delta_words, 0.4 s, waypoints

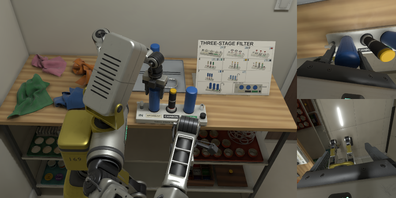R 121 825 530, 0 100 0, -2 0 -100, 110. L 41 952 1031, 0 100 0, 93 0 -38, 66. Base. Camera 1938, 1 69 72, 100 -1 0

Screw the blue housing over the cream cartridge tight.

R right 0 L right 1 ccw 5 B500500500
